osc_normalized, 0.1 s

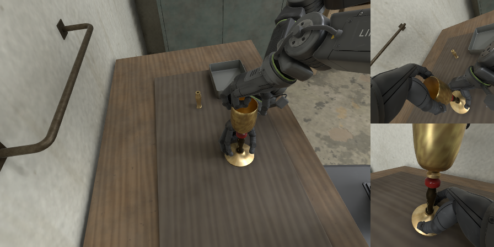R 550 48 769, -3 59 -81, 98 18 9, 48, tips 20 9 105, 20 66 105, 9 73 105, -8 35 49, -18 34 45. L 546 48 933, -1 1 -100, -92 39 1, 61, tips 13 -2 105, 20 -76 105, 6 -76 105, -9 -35 54, -18 -32 49. Camera 625 434 1316, 11 -66 -74, -99 -5 -10

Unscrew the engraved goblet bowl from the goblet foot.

[0.000, 0.000, 0.000, 0.000, 0.000, 0.000, 0.17, 0.000, -0.006, 0.000, 0.000, 0.011, 0.000, 0.000, 0.000, 0.000, -0.001, -0.005, 0.006, 0.000, -0.006, 0.006, 0.003, -0.001, -0.001, -0.002, -0.005, -0.265, -0.51, 0.000, 0.000, 0.000, 0.000, 0.000, 0.000, 0.000, 0.000, 0.000, 0.000, 0.000, 0.000, 0.000, 0.000, 0.000]
